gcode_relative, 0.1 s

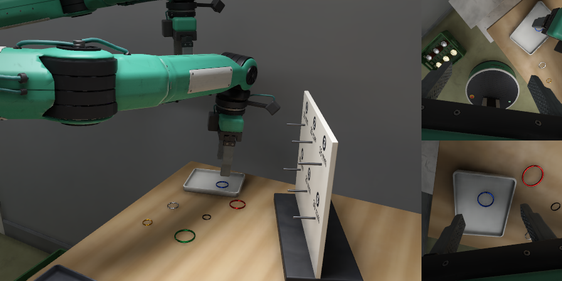R 747 -17 68, -10 1 -99, -18 -98 1, 80. L 684 131 254, 0 0 -100, 0 -100 0, 110. Camera 521 -811 452, 22 90 -37, 97 -24 0

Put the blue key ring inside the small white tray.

T1 G91 G1 X1.5 Y-5.7 Z9.3 A0.0 B0.0 C0.0 S81.7
